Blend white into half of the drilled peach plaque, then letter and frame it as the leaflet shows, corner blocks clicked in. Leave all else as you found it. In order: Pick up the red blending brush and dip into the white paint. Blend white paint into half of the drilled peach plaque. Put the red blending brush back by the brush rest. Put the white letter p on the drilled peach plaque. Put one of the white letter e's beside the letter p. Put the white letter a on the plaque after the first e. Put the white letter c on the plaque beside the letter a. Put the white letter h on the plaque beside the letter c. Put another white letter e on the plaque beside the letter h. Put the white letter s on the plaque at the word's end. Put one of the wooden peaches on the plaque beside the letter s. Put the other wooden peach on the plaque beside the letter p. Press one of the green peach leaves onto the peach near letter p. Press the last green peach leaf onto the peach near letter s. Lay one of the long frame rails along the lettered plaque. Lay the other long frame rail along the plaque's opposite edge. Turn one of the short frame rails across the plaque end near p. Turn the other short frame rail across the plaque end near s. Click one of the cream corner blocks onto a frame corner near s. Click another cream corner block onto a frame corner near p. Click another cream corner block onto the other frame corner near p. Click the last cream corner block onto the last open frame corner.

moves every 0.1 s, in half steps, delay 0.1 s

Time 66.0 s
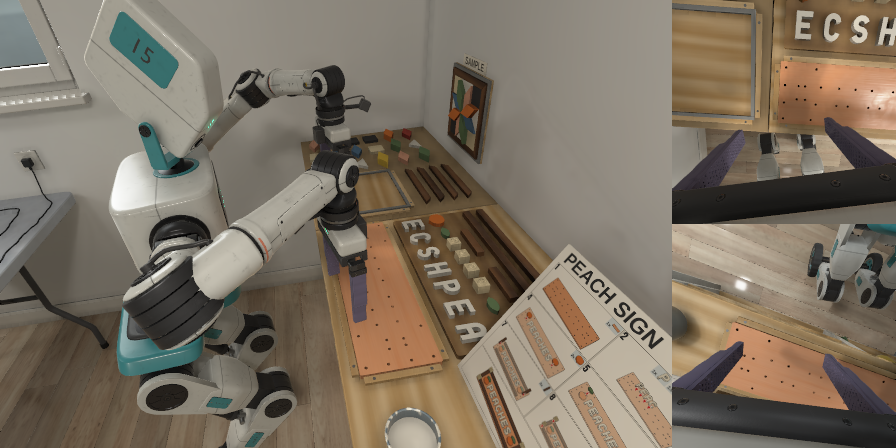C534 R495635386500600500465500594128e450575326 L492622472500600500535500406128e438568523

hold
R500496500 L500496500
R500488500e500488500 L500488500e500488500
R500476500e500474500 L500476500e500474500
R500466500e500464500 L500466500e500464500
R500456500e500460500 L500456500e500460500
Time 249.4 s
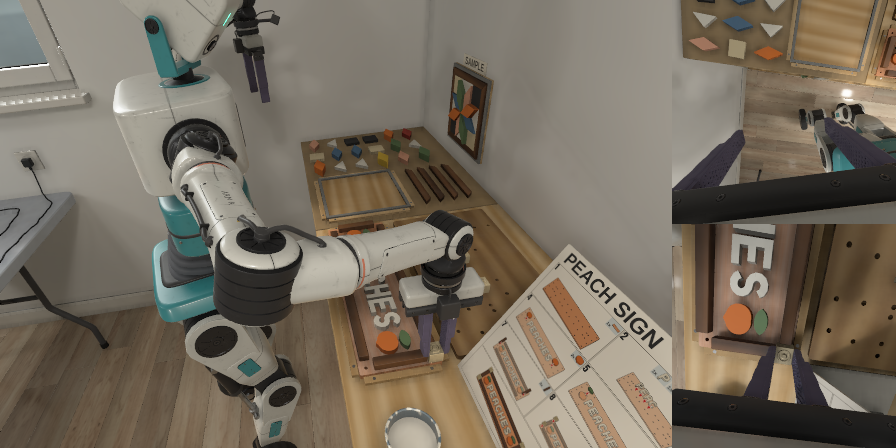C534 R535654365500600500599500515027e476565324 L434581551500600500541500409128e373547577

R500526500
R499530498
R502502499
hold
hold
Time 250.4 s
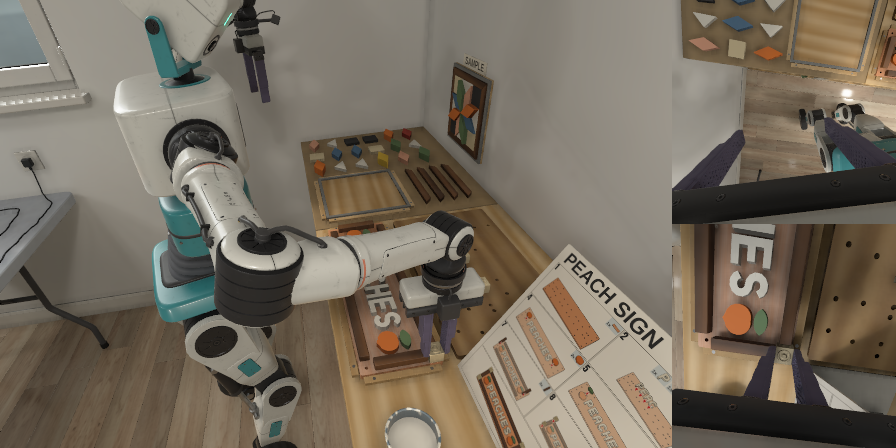C534 R535654365500600500599500515027e476565324 L435581551500600500541500409128e373547577

hold
R500502500500500500500
hold
hold
R500486500
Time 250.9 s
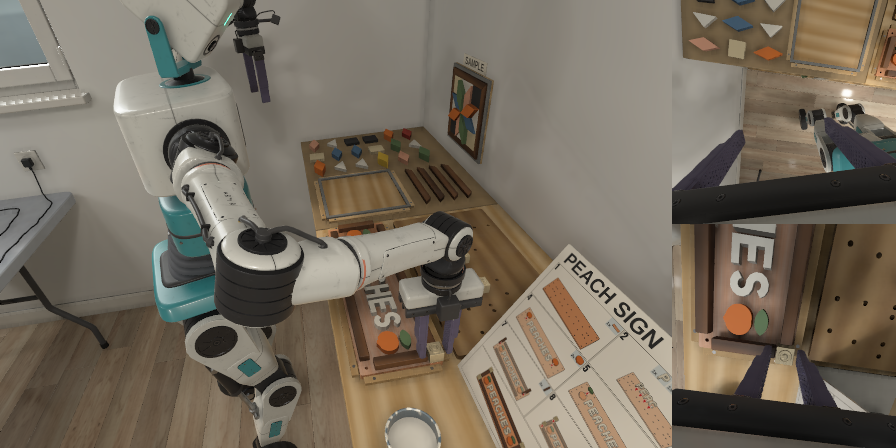C534 R535654365500600500599500515040e476565324 L435581551500600500541500409128e373547577

R502472503
R511464524
R523466548
R533478570
R541492584
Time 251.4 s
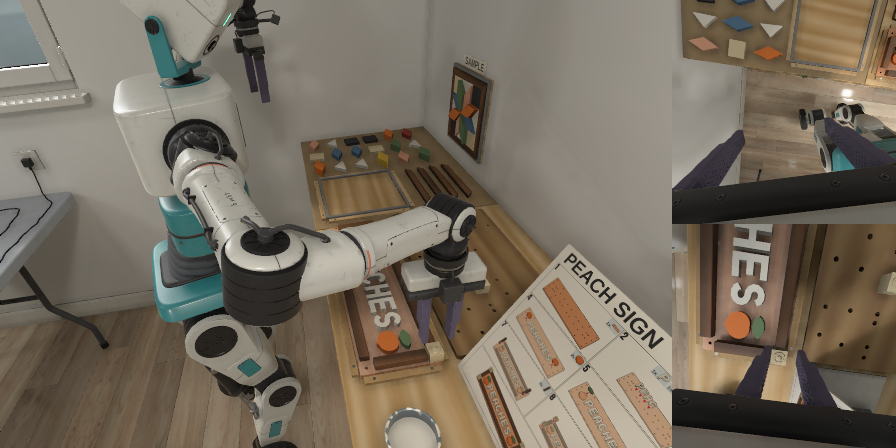C534 R538647372500600500599500515040e481568327 L435581551500600500541500409128e373547577

R544498592
R544500592
R542500593
R542500593
R541500592e559514576
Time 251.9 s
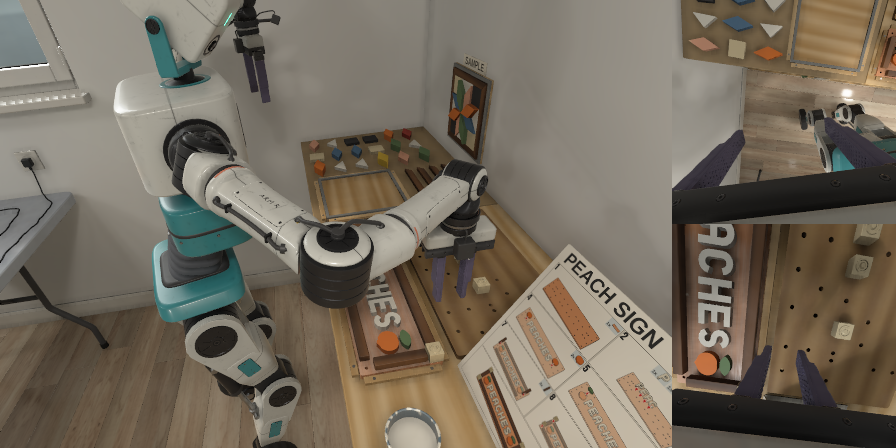C534 R550646397499600500599501515040e500577345 L435581551500600500541500409128e373547577

R543500590
R544498592
R541500592
R540500587
R536502578
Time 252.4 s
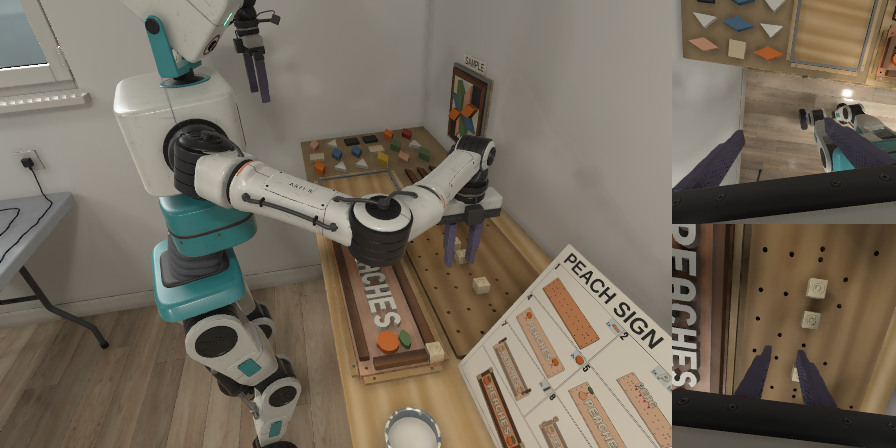C534 R561646422499600500599501515040e513580369 L435581551500600500541500409128e373547577

R526506555
R517510532
R508506514
hold
hold
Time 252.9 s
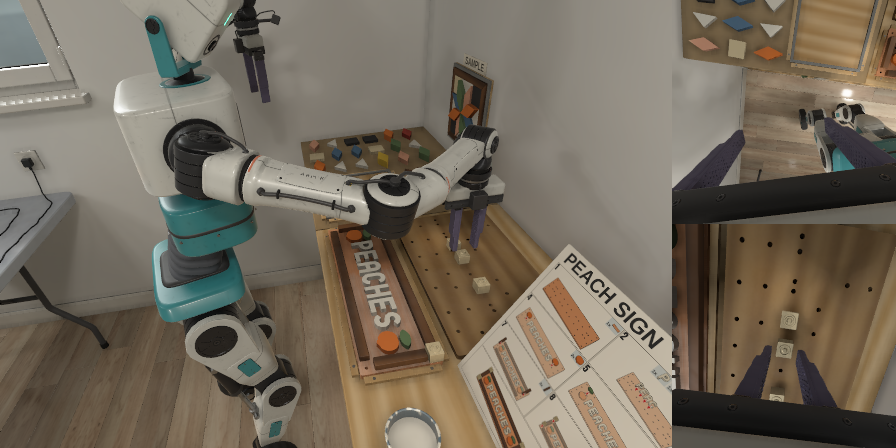C534 R566647433499600500599501515040e515580378 L435581551500600500541500409128e373547577

hold
R500514500500502500500
R500526500
R500530500
R502526499
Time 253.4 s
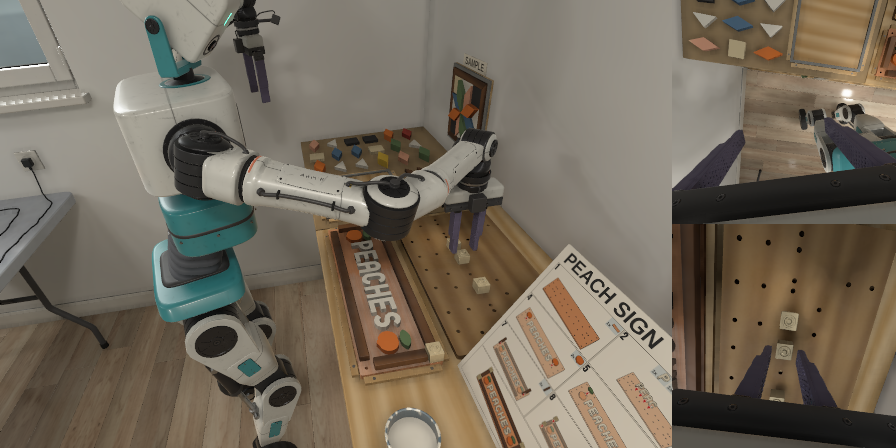C534 R566650433500600500599500514040e515581378 L435581551500600500541500409128e373547577

R500516500
R500506500
R500502500
R500500500500500500475
hold
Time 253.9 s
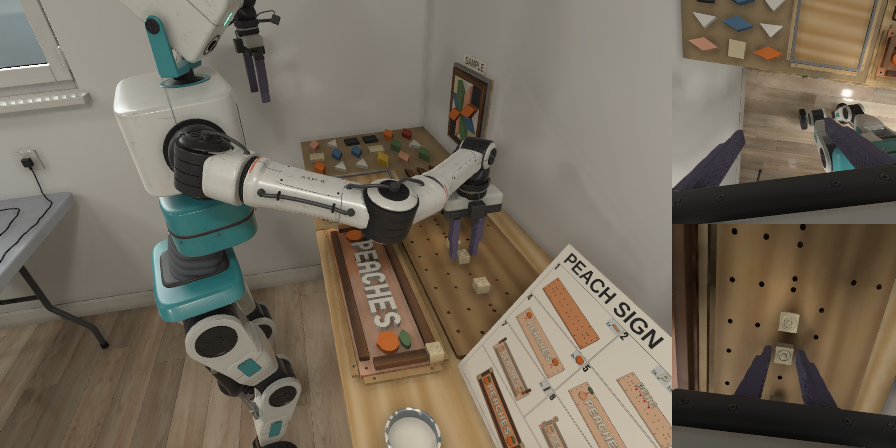C534 R566654433500600500599500514040e515583378 L435581551500600500541500409128e373547577

R500500500
hold
hold
hold
hold
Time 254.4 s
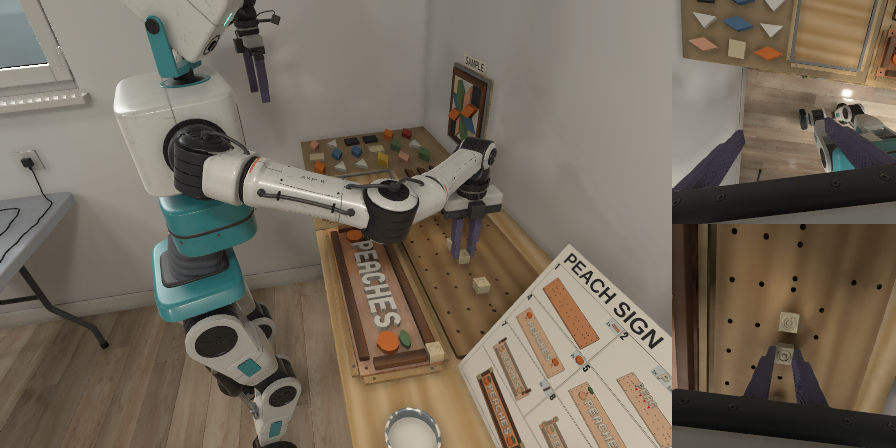C534 R566654433500600500599500514027e515583378 L435581551500600500541500409128e373547577

hold
R500490500
R500476500
R500462500
R494454505
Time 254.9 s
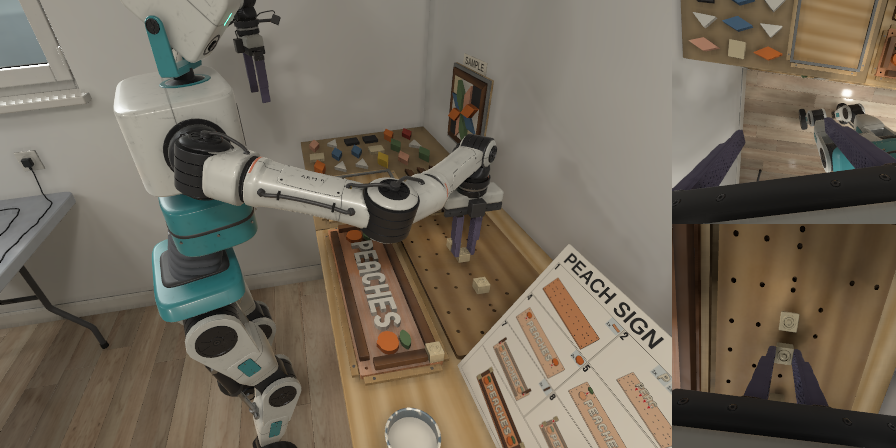C534 R566650433500600500599500514027e515581378 L435581551500600500541500409128e373547577

R470464527
R446480551
R430492567
R421498572
R420500573
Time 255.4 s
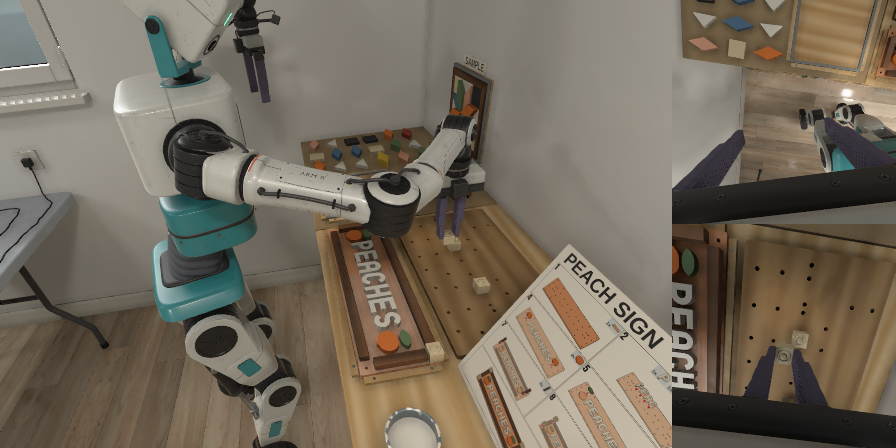C534 R554644444500600500599500514027e516581381 L435581551500600500541500409128e373547577

R421502574
R421502574
R418500574
R418500574
R423502570
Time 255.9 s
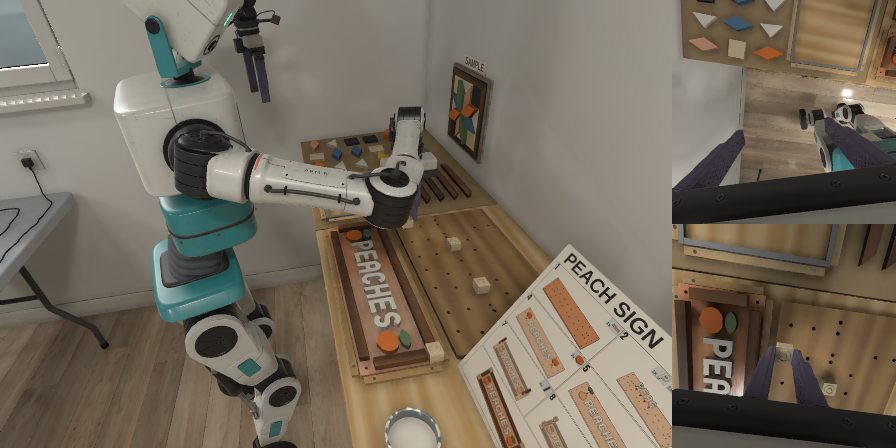C534 R532644465500600500599500514027e516583393 L435581551500600500541500409128e373547577

R439508558
R454514542
R475522524
R490524510
R497516502
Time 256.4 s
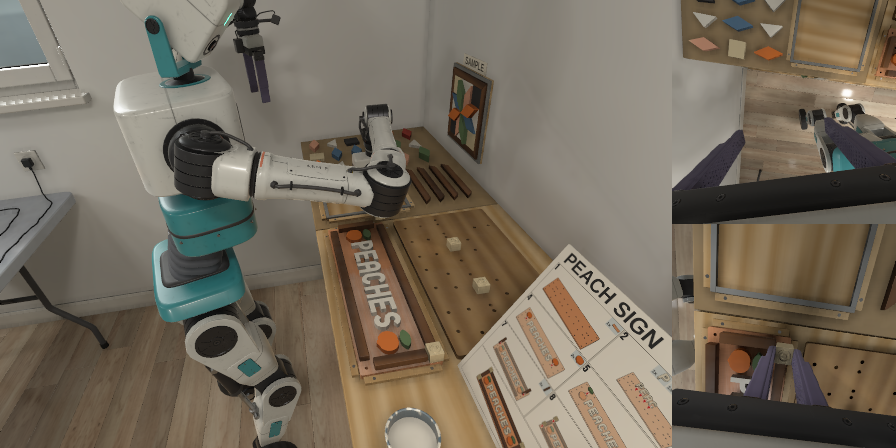C534 R519647476500600499599500514027e515586402 L435581551500600500541500409128e373547577

R500506500
hold
hold
R502502499
R502506499
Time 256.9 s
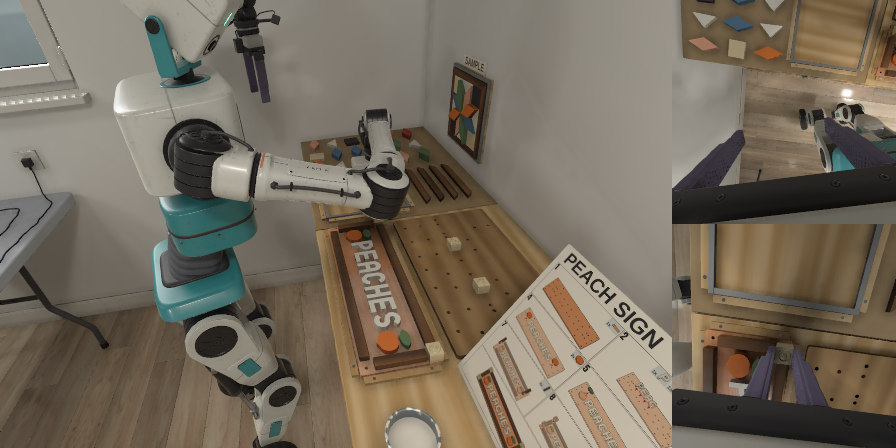C534 R519649477500600500599500514027e515587402 L435581551500600500541500409128e373547577

R499510498
R500510500
R500510500
R500510500
R500510500
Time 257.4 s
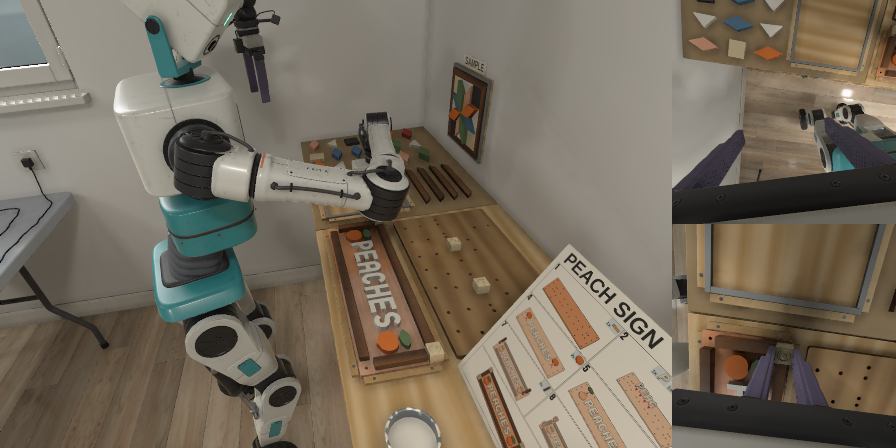C534 R519652476500600500599500514027e514588402 L435581551500600500541500409128e373547577

R500510500
R500512500
R500512500
R500510500
R500516500
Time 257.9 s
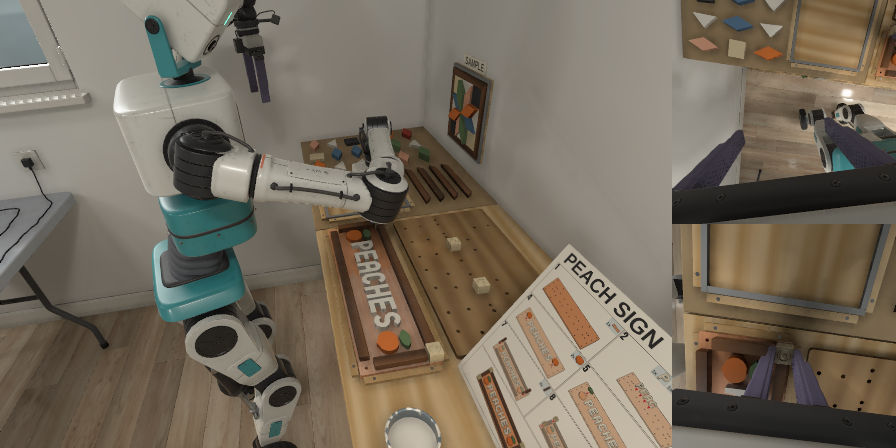C534 R519654477500600500599500514027e514589402 L435581551500600500541500409128e373547577

R499520498
R499524498
R499526498500498500500
R499530498
R503502500500500500500
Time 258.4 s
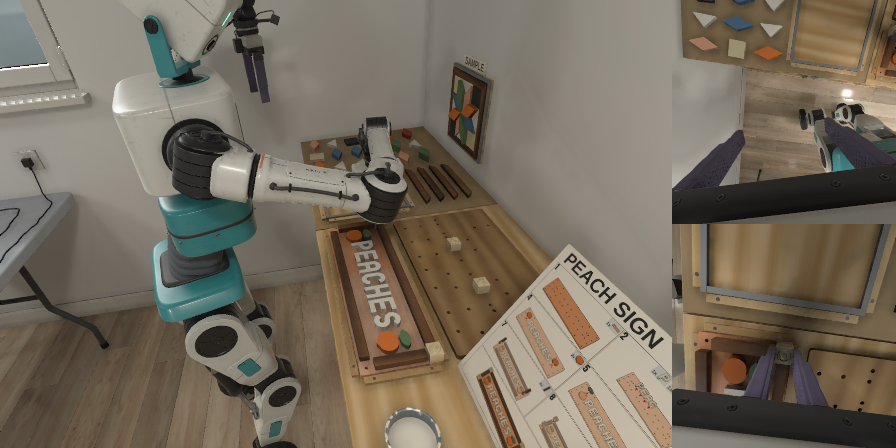C534 R519654477500600500599500514027e514589402 L434581550500600500541500409128e373547577

R502502499
hold
R500502500
hold
hold
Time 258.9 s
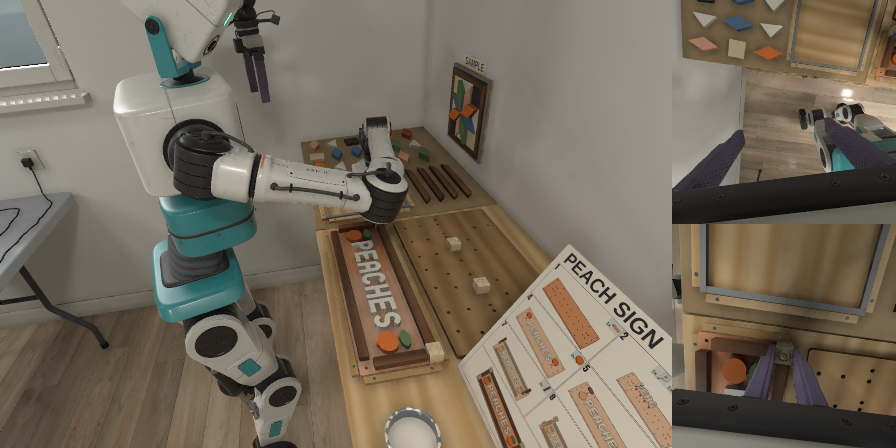C534 R519654477500600500599500514027e514589402 L435581551500600500541500409128e373547577

R500502500500498500513
R499502498
hold
hold
hold
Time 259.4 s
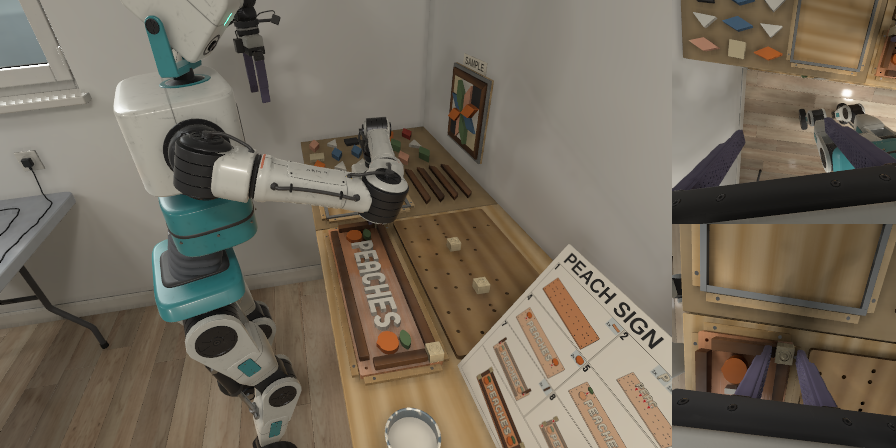C534 R519654476500600500599500515040e514589402 L435581551500600500541500409128e373547577

hold
R500486500
R503470498
R524464485
R547466470
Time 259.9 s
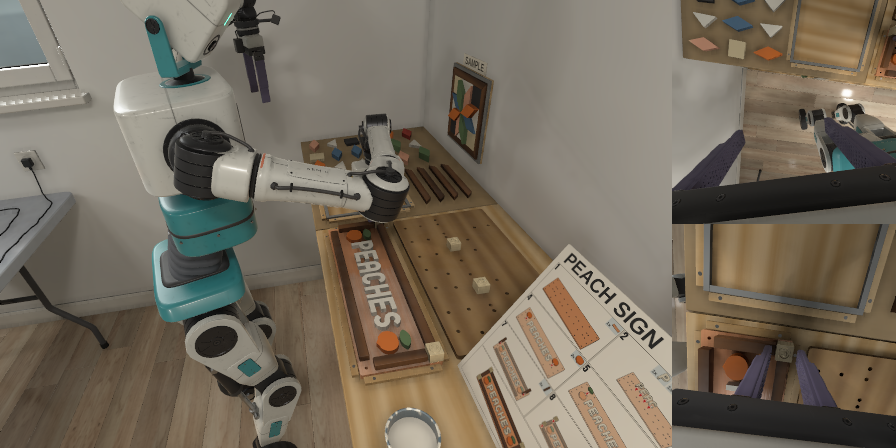C534 R519650476500600500599500515040e515587400 L435581551500600500541500409128e373547577

R568478454
R581492444
R587498442
R587500442
R586500441
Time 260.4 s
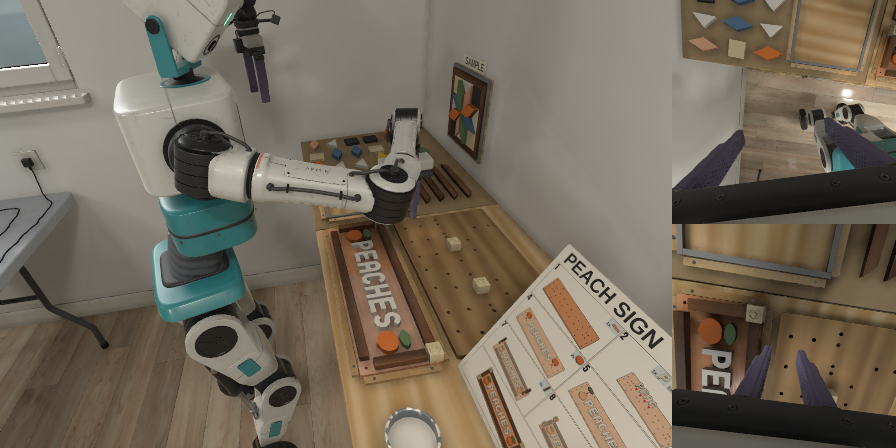C534 R540646462500600500599500515040e516582390 L435581551500600500541500409128e373547577

R586500441
R584500445
R577500450
R555504464
R532508479
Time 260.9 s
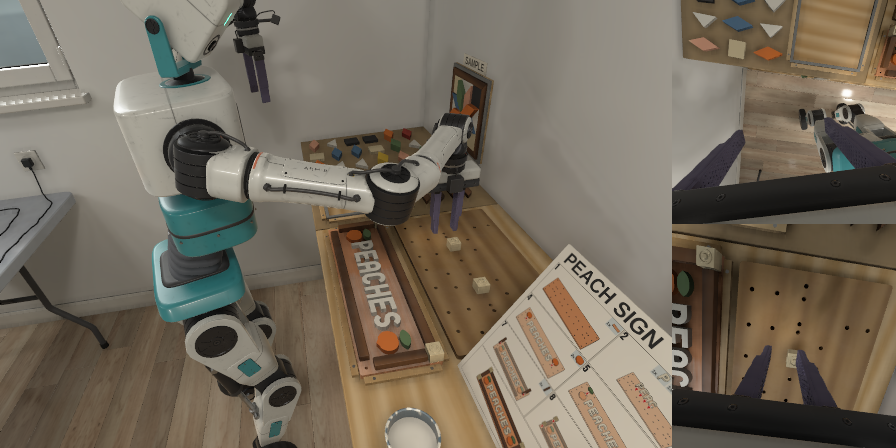C534 R562646447499600500599501515040e517580388 L435581551500600500541500409128e373547577

R514508492
R503504498
hold
R500500500500502500500
hold
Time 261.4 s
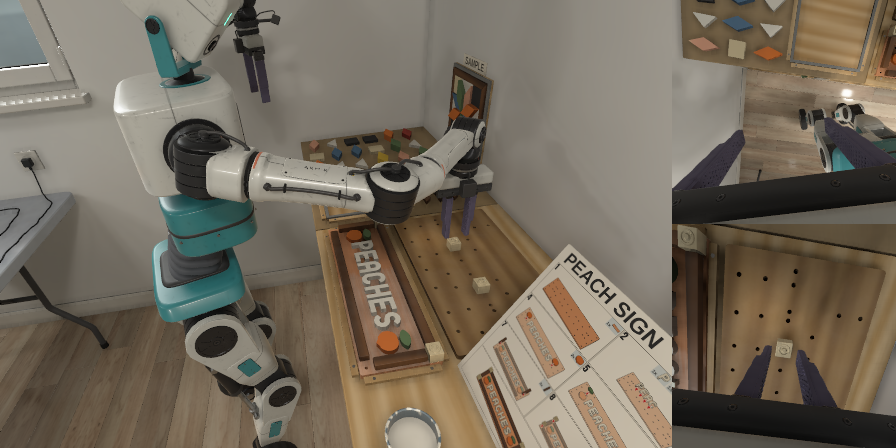C534 R564647446500600500599500515040e517580388 L435581551500600500541500409128e373547577

hold
R498512501
R498524501
R500532500
R500528500
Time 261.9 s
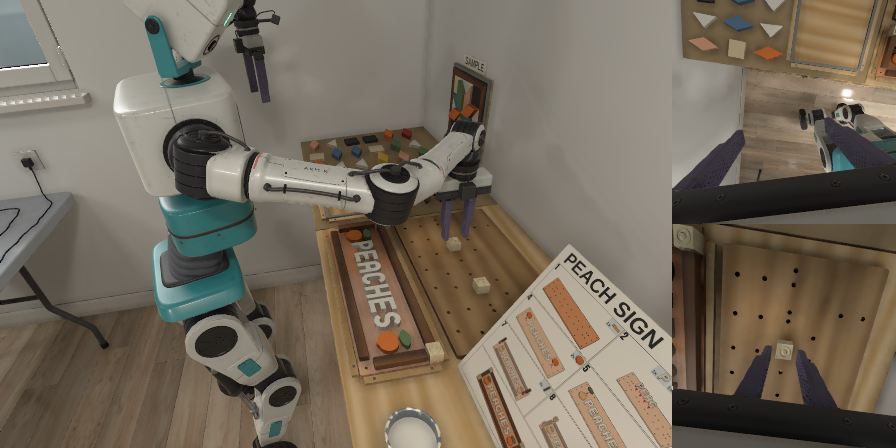C534 R564651446500600500599500514040e516582388 L435581551500600500541500409128e373547577

R500516500
R500506500
hold
R500500500500498500475
hold
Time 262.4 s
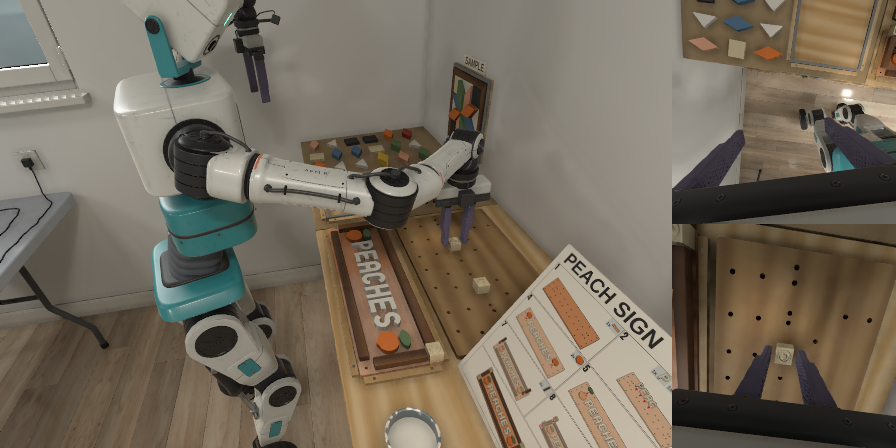C534 R564654446500600500599500514040e516583388 L435581551500600500541500409128e373547577

hold
hold
hold
hold
R500490500
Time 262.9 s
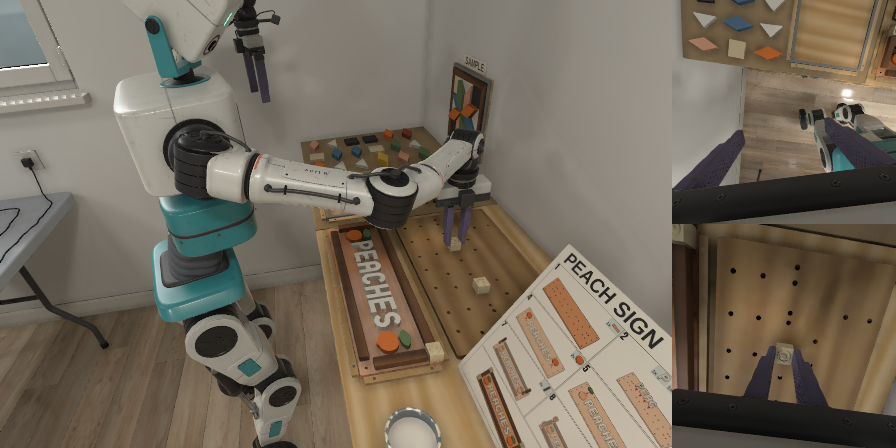C534 R564654446500600500599500515027e516583388 L435581551500600500541500409128e373547577

R500478500
R500464500
R493458500
R469464508
R440478520
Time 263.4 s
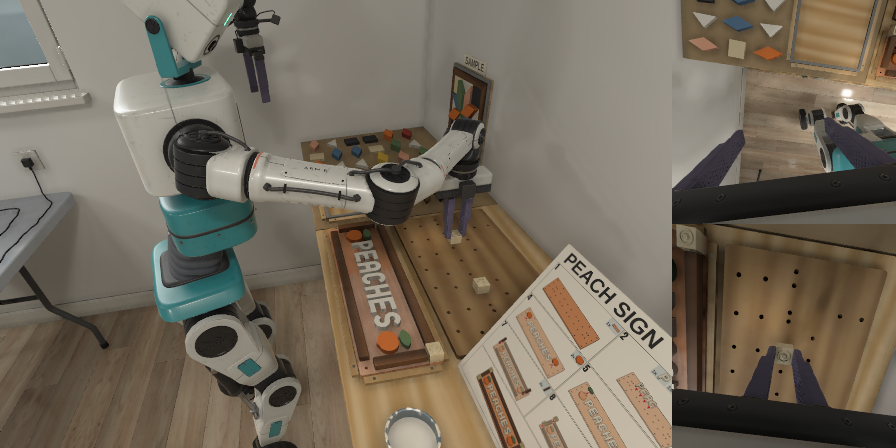C534 R563646446500600500599500515027e517579386 L435581551500600500541500409128e373547577

R419490528
R407496532
R401500532
R400502533
R400502533
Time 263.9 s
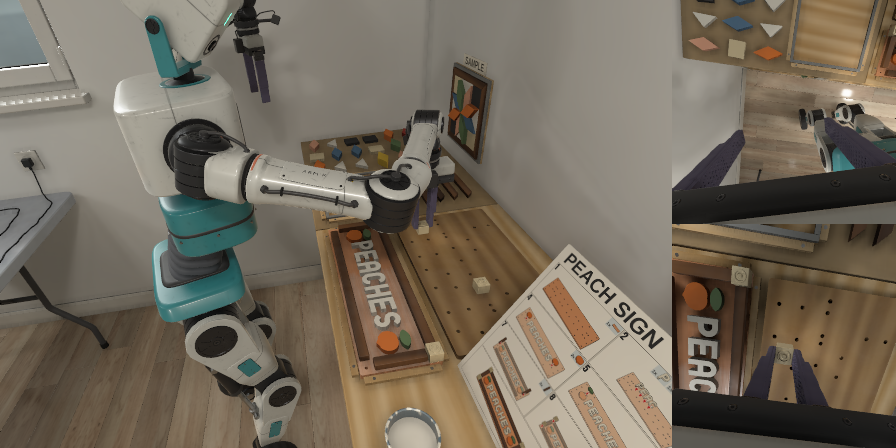C534 R539644454501600500599499515027e516582383 L435581551500600500541500409128e373547577

R400500533
R401500534
R401502534
R401502532
R401500532
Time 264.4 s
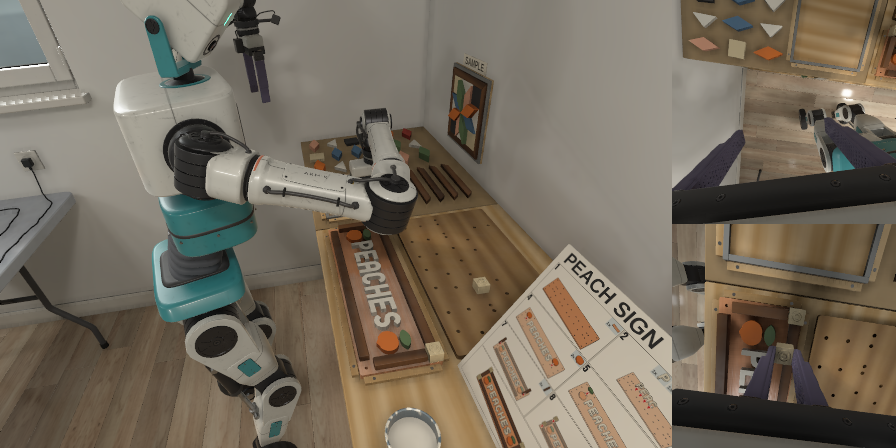C534 R515644462501600500599499515027e516585388 L435581551500600500541500409128e373547577

R402500533
R407502532
R425508526
R446514518
R472522509
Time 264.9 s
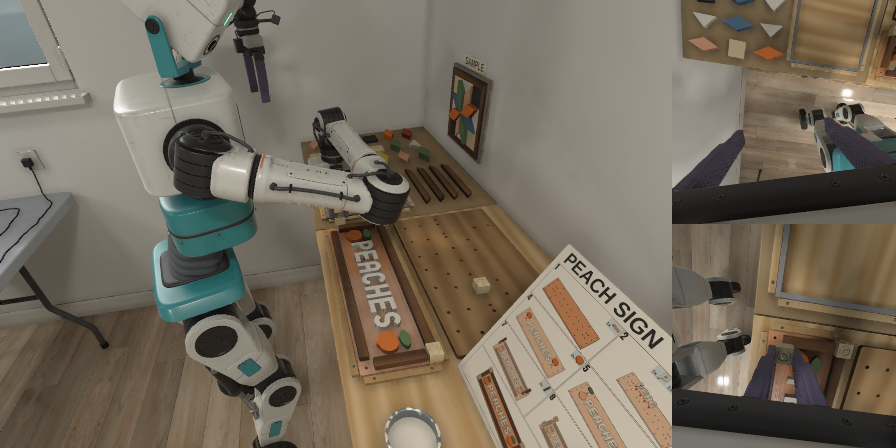C534 R488645471500600500599500515027e514590402 L435581551500600500541500409128e373547577

R490524503
R498516501
hold
hold
hold
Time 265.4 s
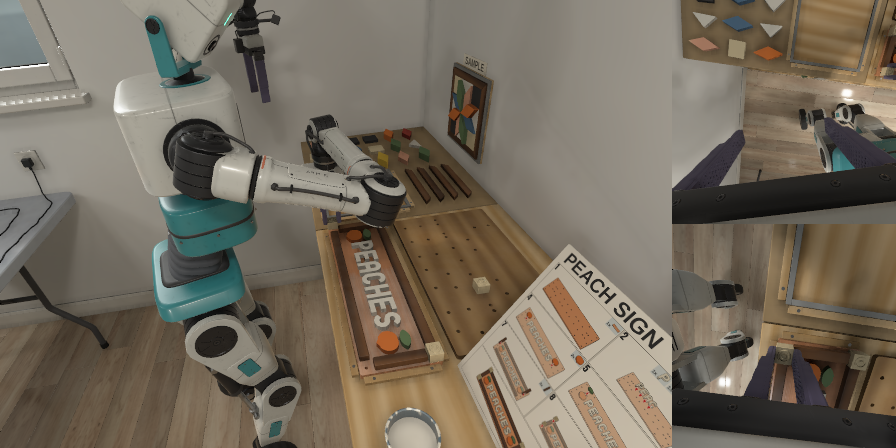C534 R486649472500600500599500515027e513591402 L435581551500600500541500409128e373547577

R500502500
R500506500
R500508500
R500510500
R500510500
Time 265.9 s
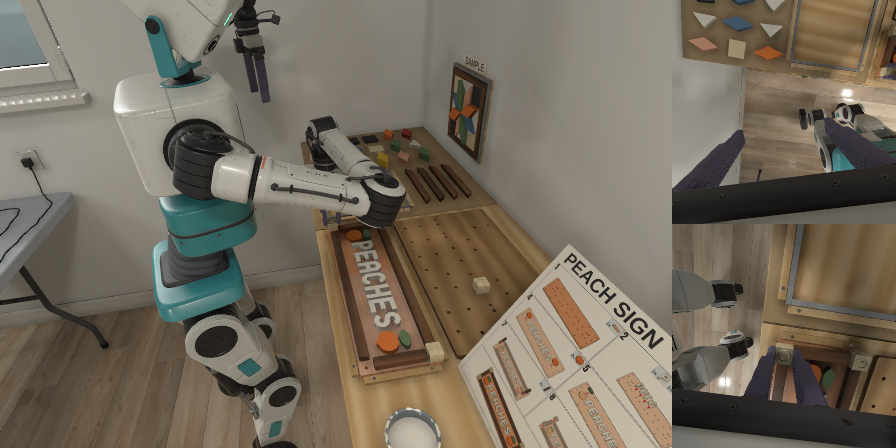C534 R486650472500600500599500515027e513592402 L435581551500600500541500409128e373547577

R501510502
R501510502
R500510500
R499512498
R499510498
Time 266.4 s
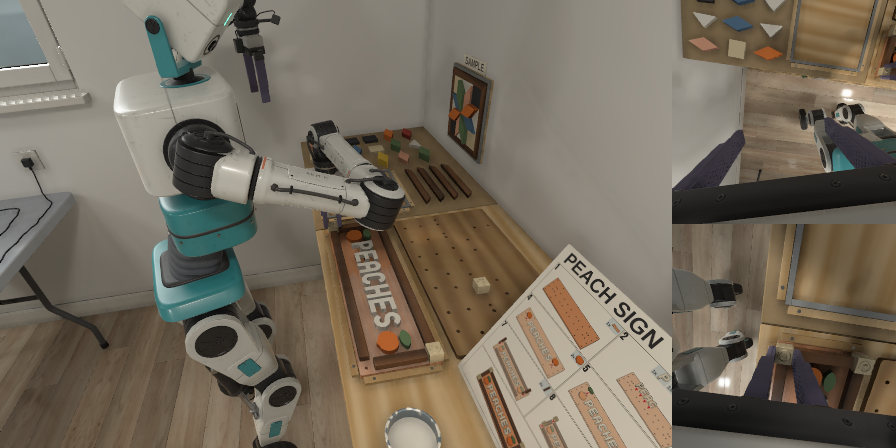C534 R486653472500600500599500515027e513593402 L435581551500600500541500409128e373547577

R500510500500502500500
R500514500
R500520500
R500524500
R499526498
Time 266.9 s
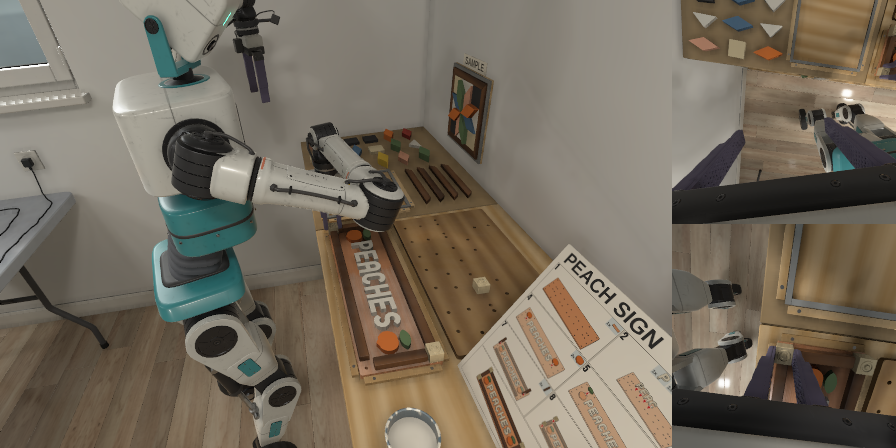C534 R486654472500600500599500514027e512593402 L435581550500600500541500409128e373547577

R501500502
R500500500
hold
hold
hold
